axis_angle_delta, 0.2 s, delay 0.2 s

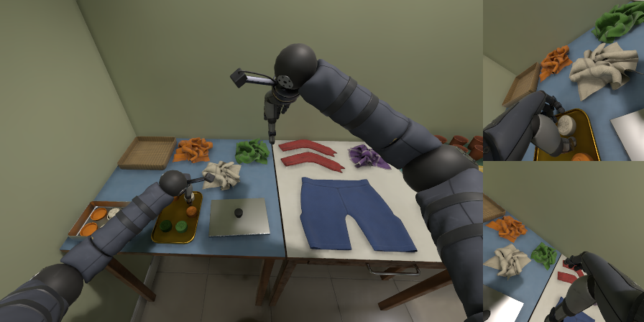R 606 -76 323, 0 0 -100, 100 0 0, 96, tips 15 -12 123, 21 106 124, 4 106 125, -13 107 122, -28 104 102. L 591 204 23, 0 0 -100, -97 -26 0, 33, tips 15 -13 125, 15 -80 125, 6 -44 74, -10 -40 66, -21 -39 59. Base. Head 0 43. Camera 133 1 635, 73 1 -68, 1 -100 0

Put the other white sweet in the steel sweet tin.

right position: 0.0 0.0 0.0
left position: 0.0 0.0 -0.1; rotation: 0.38 0.76 0.53 0.2; gripper: 2.2; thumb: 0.0 -0.9 0.0; index: 0.0 0.7 0.0; middle: 0.0 0.0 0.0; ring: 0.0 0.0 0.0; little: 0.1 0.0 -0.1
